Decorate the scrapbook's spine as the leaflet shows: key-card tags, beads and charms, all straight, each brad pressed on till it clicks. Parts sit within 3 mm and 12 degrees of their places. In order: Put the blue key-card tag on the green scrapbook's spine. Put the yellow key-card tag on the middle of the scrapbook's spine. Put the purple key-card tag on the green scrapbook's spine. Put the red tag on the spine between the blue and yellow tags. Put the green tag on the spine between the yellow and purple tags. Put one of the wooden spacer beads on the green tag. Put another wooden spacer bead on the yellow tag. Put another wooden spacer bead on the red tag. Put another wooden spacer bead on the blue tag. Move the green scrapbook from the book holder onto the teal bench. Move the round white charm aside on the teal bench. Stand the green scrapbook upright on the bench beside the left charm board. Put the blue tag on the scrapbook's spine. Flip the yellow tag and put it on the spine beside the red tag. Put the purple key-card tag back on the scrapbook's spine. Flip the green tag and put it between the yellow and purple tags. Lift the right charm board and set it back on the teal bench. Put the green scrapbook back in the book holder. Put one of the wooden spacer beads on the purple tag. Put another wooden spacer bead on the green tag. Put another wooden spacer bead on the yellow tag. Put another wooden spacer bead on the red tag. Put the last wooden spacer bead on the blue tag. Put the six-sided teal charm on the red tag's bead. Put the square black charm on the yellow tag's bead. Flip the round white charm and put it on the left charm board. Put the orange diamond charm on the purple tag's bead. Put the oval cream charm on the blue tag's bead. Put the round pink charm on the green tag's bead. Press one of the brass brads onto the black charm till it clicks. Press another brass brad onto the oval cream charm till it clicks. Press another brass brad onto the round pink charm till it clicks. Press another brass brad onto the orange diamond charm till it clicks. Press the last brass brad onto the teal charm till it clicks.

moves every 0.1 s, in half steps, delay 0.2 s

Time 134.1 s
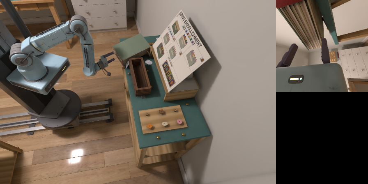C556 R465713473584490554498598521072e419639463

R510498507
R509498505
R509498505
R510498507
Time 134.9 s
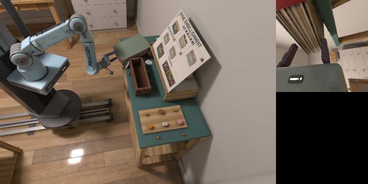C556 R469712475583490555497598522072e418639466

R510498507
R510500504
R509498505
R509500505
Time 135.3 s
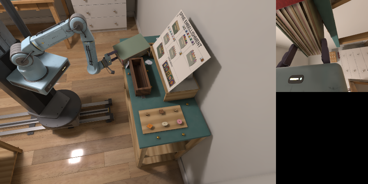C556 R471712477583490555497598522072e417639468

R510498507
R510498507
R507498507
R509500505
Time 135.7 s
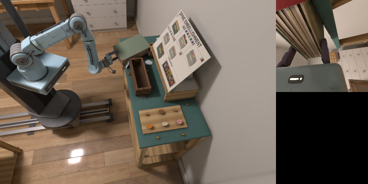C556 R473712478583490555497598522072e417639469

R509500505
R510500507
R510500507
R510498507
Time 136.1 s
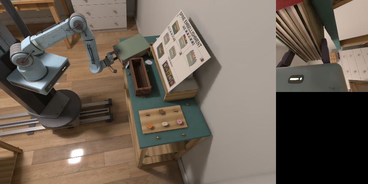C556 R475712479583490555497598522072e416640471

R509498505
R507498507
R509500505
R509500505
